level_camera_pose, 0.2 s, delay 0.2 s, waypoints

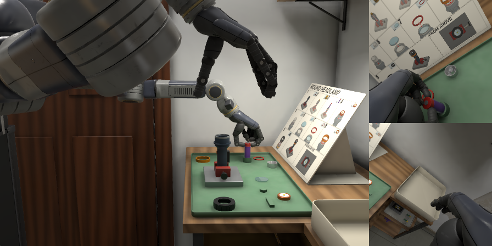R 82 56 582, 0 100 0, 100 0 -1, 96, tips 15 -12 123, 21 106 124, 4 106 125, -13 107 122, -28 104 102. L 218 317 1153, 0 100 0, -100 0 -8, 9, tips 17 -29 106, 18 -63 108, 6 -43 74, -10 -40 66, -21 -39 60. Base. Camera 372, 0 19 98, 100 2 0
R520514395500600500600500499096t500500500i500500500m500500500r500500500l500500500 L555579538500600500400500492009t500500500i500500500m500500500r500500500l500500500 B500500500

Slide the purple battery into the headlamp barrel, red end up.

L555579538500600500400500492005t500499500i501503500m500501499l500500499
